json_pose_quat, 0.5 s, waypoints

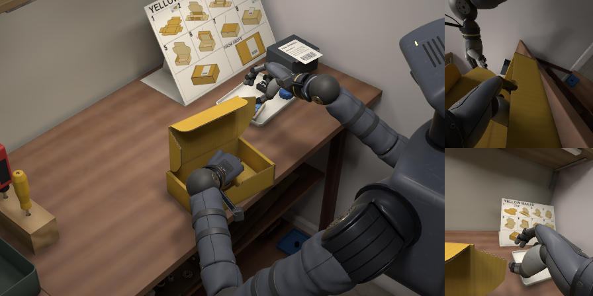R 639 -223 159, 61 27 -75, 75 -49 44, 40, tips 15 19 124, 24 74 125, 6 74 125, -10 40 66, -21 39 60. L 572 -29 23, 49 -28 -83, 8 96 -28, 33, tips 16 -26 123, 23 -75 125, 6 -75 125, -10 -40 66, -21 -39 59. Base. Camera -269 970 1227, 49 -58 -64, -76 -65 1
{"right": {"position": [0.639, -0.223, 0.159], "rotation": [0.056, 0.787, 0.503, 0.352], "gripper": 0.040, "thumb": [0.015, 0.019, 0.124], "index": [0.024, 0.074, 0.125], "middle": [0.006, 0.074, 0.125], "ring": [-0.010, 0.040, 0.066], "little": [-0.021, 0.039, 0.060]}, "left": {"position": [0.572, -0.029, 0.023], "rotation": [0.256, 0.005, 0.956, -0.146], "gripper": 0.033, "thumb": [0.016, -0.026, 0.123], "index": [0.023, -0.075, 0.125], "middle": [0.006, -0.075, 0.125], "ring": [-0.010, -0.040, 0.066], "little": [-0.021, -0.039, 0.059]}, "base": [0.000, 0.000, 0.000]}

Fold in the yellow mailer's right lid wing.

{"right": {"position": [0.631, -0.204, 0.153], "rotation": [0.056, 0.788, 0.503, 0.350], "thumb": [0.016, 0.018, 0.124], "little": [-0.022, 0.039, 0.059]}, "left": {"position": [0.574, -0.020, -0.001], "rotation": [0.243, 0.002, 0.960, -0.140], "gripper": 0.067, "thumb": [0.028, 0.007, 0.122], "index": [0.023, -0.074, 0.125], "middle": [0.006, -0.074, 0.125]}, "base": [0.000, 0.000, 0.001]}
